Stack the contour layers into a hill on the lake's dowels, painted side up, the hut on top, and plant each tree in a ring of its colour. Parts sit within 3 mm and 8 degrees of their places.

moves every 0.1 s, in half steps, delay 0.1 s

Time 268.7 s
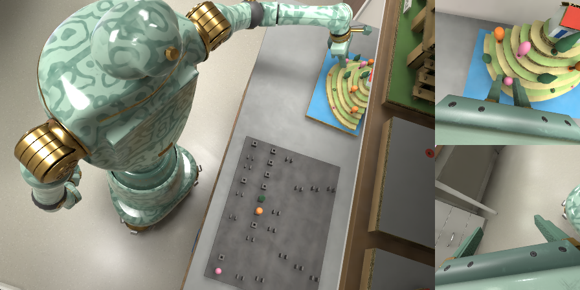C569 R377855356458553574587547516110e409756303 L649764437547586480461500408023e552725451

L497492500
L494484503
L489470503
L483454506
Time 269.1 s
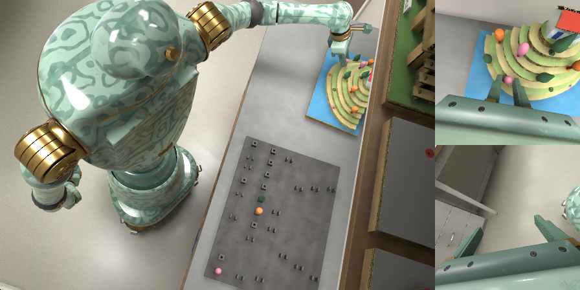C569 R377855356458553574587547516110e409756303 L648761437547586480461500408023e552724452

L477450501501502501500
L473460491502506504500
L468478473503510508500
L461496453505514513500
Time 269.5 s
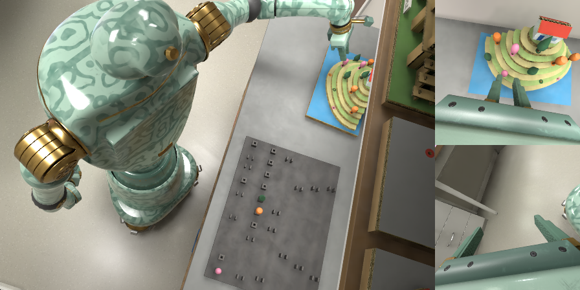C569 R377855356458553574587547516110e409756303 L642752434543588480457500410023e550721456

L455512431508520515500
L447530410508526518500
L446538390506530520505
L453540375506532517500e535486486
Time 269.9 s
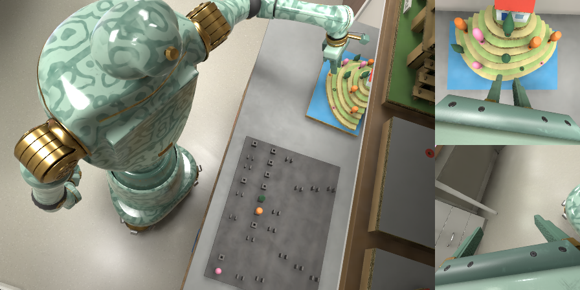C569 R377855356458553574587547516110e409756303 L632758415528594479441499419028e551718457

L461534366505536513507e547486475
L465524361503538508500e554486468
L462514361502536504503e552490464
L455506363497536503500e545504457
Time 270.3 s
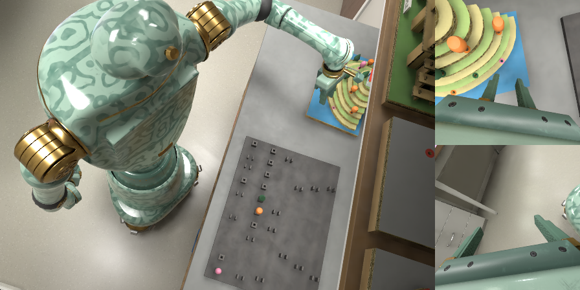C569 R377855356458553574587547516110e409756303 L625763390518596476425498434038e561716450

L446502363494536500500e538518450
L441500366493536502500e530532441
L437498368493536499500e526542431
L434496368493536499500e522546423
